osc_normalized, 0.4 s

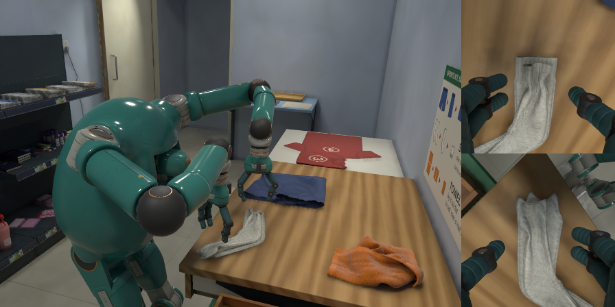R 328 -111 934, -1 0 -100, -80 60 1, 72, tips 0 -45 145, 12 44 147, -12 44 147. L 389 129 937, -1 0 -100, 97 23 0, 66, tips 0 42 145, 12 -41 147, -12 -41 147. Base. Camera 623 -974 1476, -27 91 -33, 96 29 3

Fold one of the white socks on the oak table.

[-0.013, -0.016, 0.159, 0.000, 0.000, 0.000, -0.15, 0.000, 0.000, 0.000, 0.000, 0.000, 0.000, 0.000, 0.000, 0.000, 0.003, 0.039, 0.170, 0.000, 0.000, 0.000, -0.05, 0.000, 0.000, 0.000, 0.000, 0.000, 0.000, 0.000, 0.000, 0.000, 0.000, 0.000, 0.000]
